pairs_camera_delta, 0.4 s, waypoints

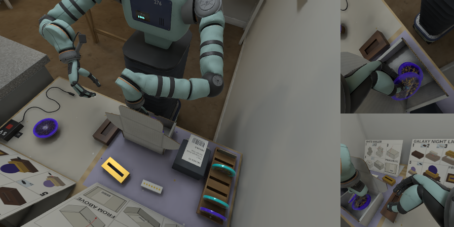R -274 -88 619, 64 50 59, -32 86 -39, 28, tips 12 19 104, 18 59 106, 3 60 105. L -86 40 679, 63 63 46, 75 -35 -55, 4, tips 13 -31 104, 16 -47 105, 3 -47 105. Base. Camera 704, 10 -54 -84

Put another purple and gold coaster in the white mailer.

R: position x=+0 y=+0 z=+0 rotation rx=+0.0 ry=+0.0 rz=+0.0 grip=+1 thumb thumb_x=+0 thumb_y=+0 thumb_z=+0 index index_x=+0 index_y=+0 index_z=+0 middle middle_x=+0 middle_y=+0 middle_z=+0 | L: position x=-2 y=+17 z=+25 rotation rx=+0.1 ry=+0.0 rz=+0.1 grip=-4 thumb thumb_x=+2 thumb_y=-20 thumb_z=-9 index index_x=+0 index_y=+13 index_z=-6 middle middle_x=+0 middle_y=+6 middle_z=-3 | base forward=+0 left=+0 turn_left=+0.0
